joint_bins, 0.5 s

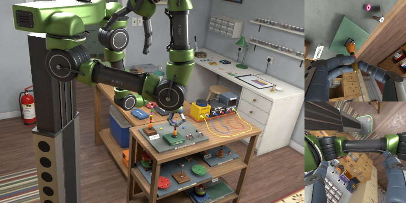R joints 0 77 113 1 110 0, 307 -208 1679, -37 -2 -93, 93 0 -37, 126, tips 0 -75 145, 12 74 147, -12 74 147. L joints 53 8 85 58 -91 116, 446 471 989, 12 -40 -91, 92 -29 25, 5, tips 0 13 130, 12 -8 129, -12 -9 131. Torso joints 821. Base. Camera 572 -1049 1884, -17 88 -44, 97 23 8

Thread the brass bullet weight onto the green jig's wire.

128 128 128 128 128 128 255 128 128 128 128 128 128 128 128 128 128 128 128 128 128 128 36 128 135 129 128 121 128 128 119 129 128 128 128 128
